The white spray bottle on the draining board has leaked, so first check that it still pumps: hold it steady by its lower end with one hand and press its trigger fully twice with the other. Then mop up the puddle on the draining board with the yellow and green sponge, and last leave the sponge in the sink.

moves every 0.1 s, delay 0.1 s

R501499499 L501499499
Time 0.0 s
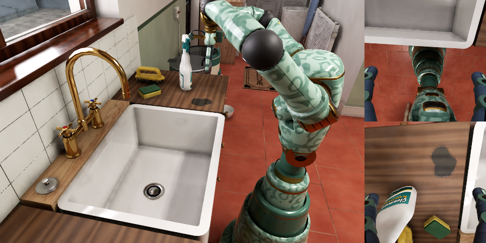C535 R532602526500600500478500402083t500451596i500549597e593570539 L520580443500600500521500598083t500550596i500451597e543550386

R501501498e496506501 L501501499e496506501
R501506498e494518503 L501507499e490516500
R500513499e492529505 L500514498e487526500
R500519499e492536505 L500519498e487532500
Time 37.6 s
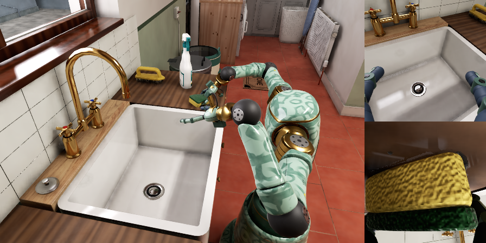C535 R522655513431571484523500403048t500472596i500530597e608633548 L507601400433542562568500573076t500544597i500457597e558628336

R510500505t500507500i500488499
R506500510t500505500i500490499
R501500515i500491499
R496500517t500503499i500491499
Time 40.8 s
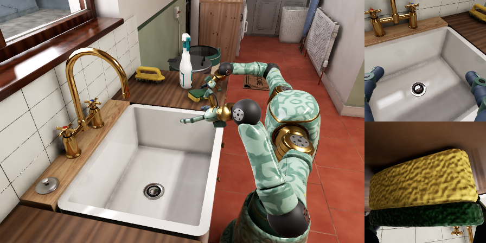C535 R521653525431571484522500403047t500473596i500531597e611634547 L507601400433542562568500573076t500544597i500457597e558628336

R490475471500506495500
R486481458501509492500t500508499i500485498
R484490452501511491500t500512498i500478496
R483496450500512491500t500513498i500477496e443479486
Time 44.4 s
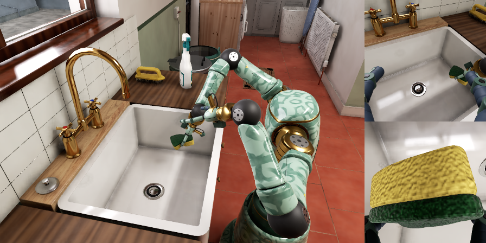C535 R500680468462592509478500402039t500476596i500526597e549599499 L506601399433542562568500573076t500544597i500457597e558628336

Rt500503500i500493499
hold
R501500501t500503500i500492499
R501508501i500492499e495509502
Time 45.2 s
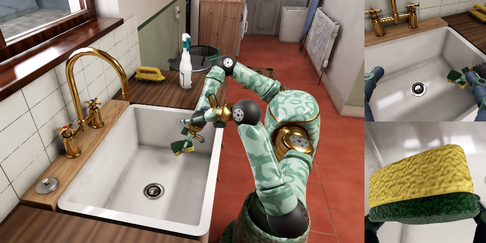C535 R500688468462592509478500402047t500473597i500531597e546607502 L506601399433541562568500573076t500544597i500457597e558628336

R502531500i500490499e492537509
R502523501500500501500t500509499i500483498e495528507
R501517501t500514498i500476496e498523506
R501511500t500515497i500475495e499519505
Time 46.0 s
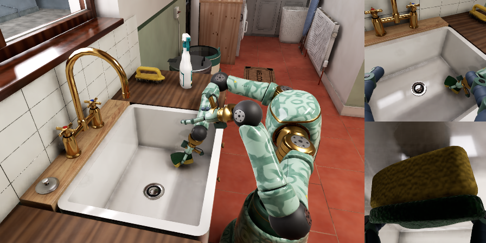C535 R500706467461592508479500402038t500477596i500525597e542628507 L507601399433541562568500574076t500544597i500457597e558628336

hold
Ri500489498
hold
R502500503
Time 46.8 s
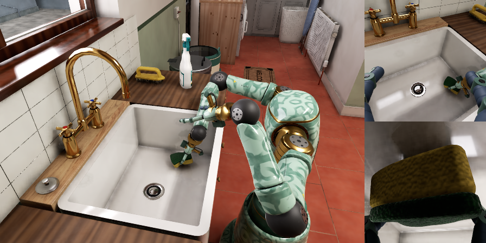C535 R499706468461592508479499402042t500475596i500528597e541626506 L506601400433542562568499573076t500544597i500457597e557628336

R501498499
R501499501
L501499502
hold
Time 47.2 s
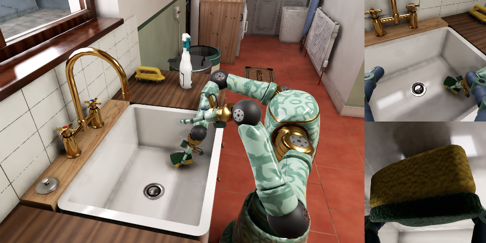C535 R499705467461592508479500402042t500475596i500528597e541624504 L507600399433541562568499574076t500544597i500457597e558628336

R501499500t500505499i500490498
Rt500504500i500491499
Rt500503500i500491499
Ri500491499
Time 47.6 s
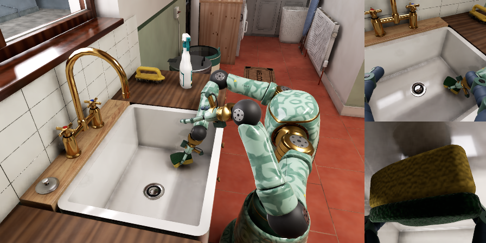C535 R499705467461592508479500402044t500474596i500529597e541624504 L507600399433541562568499574076t500544597i500457597e558628336

Ri500492499
Rt500499501i500496501
Rt500489501i500507501
Rt500482500i500514500
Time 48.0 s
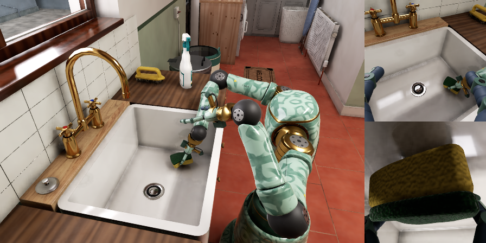C535 R499705467461592508479500402051t500471597i500533598e541624504 L506601399433541562568499574076t500544597i500457597e558628336

Rt500484499i500513499
Rt500488498i500510499
Rt500493498i500506499
Rt500498499i500501499
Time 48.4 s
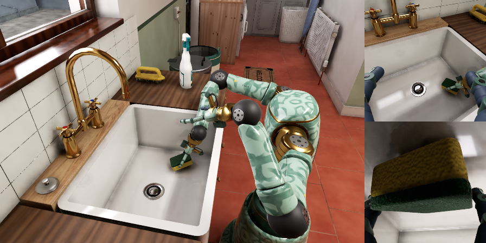C535 R499705467461592508479500402083t500452596i500548597e541624504 L506601399433541562568499574076t500544597i500457597e558628336

R501498501t500502500i500498500
R501489500t500503501i500497500e503499507
R501476499e505499513
R501462499e508492514
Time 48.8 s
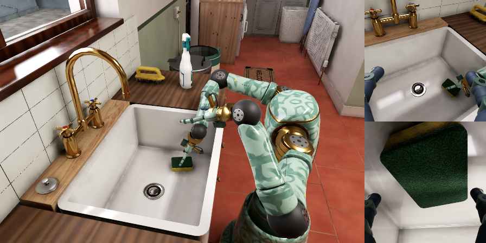C535 R499702467461592508479500402083t500453596i500547597e541623505 L506601399433541562568499574076t500544597i500457597e558628336

R500452498
R500447497
R499446496
R499447496
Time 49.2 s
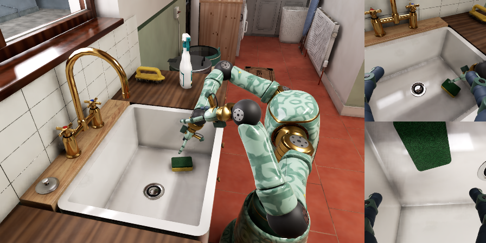C535 R499681465460591508479500402082t500453597i500546597e546615510 L507600399433541562568499574076t500544597i500457597e558628336

R499447496e510476498
R498447496e510476496
R498448496e510479496
R499455496e508484495
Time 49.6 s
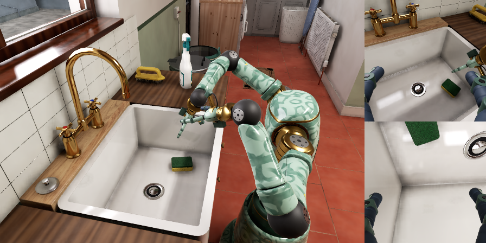C535 R498658463460592508479500402082t500453597i500546597e551604510 L506600399433541562568499574076t500544597i500457597e558628336

R500464497e505488494
R500474499
R500481500
R500489500
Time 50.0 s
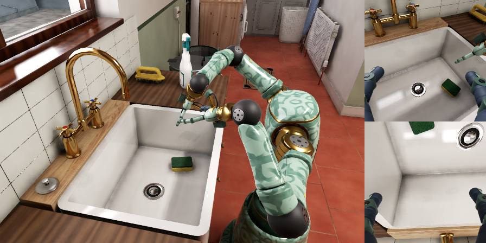C535 R497645462461592508479500402082t500453597i500546597e554598508 L506600399433541562568499574076t500544597i500457597e558628336

R501496500
hold
hold
hold
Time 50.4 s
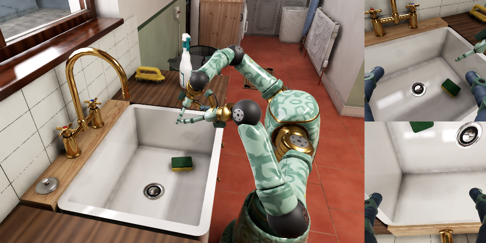C535 R497642462461592508479500402082t500453597i500546597e554598507 L506601399433541562568499574076t500544597i500457597e558628336

hold
R501500502
hold
hold
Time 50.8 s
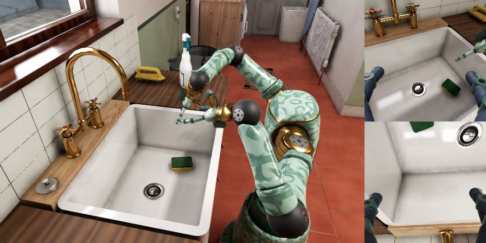C535 R497643462461592508479500402082t500453597i500546597e554598507 L506601399433541562568499574076t500544597i500457597e558628336

hold
hold
hold
hold
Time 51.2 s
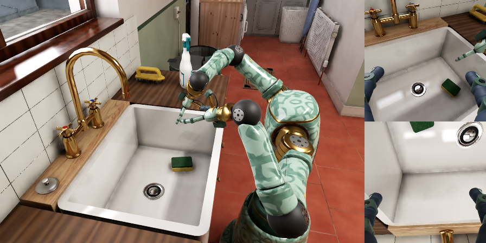C535 R497643462461592508479500402082t500453597i500546597e554598508 L506601399433541562568499574076t500544597i500457597e558628336

hold
hold
hold
hold
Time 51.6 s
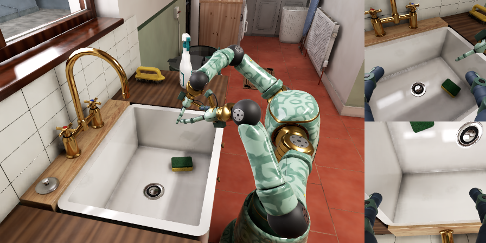C535 R497643462461592508479500402082t500453597i500546597e554598508 L506601399433541562568499574076t500544597i500457597e558628336

hold
hold
hold
hold
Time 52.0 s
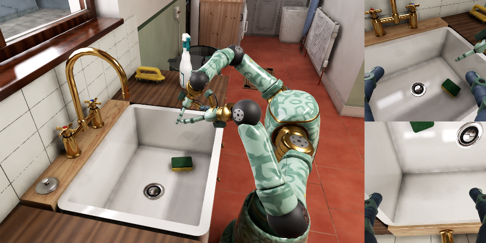C535 R497643462460592508479500402082t500453597i500546597e554598508 L506601399433541562568499574076t500544597i500457597e558628336

hold
hold
hold
hold
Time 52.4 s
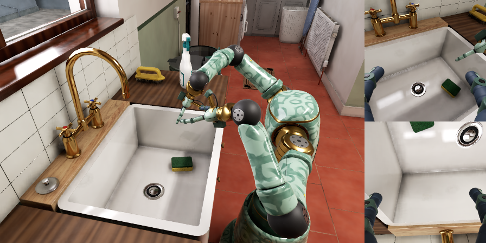C535 R497643462460592508479500402082t500453597i500546597e554598508 L506601399433541562568499574076t500544597i500457597e558628336

done
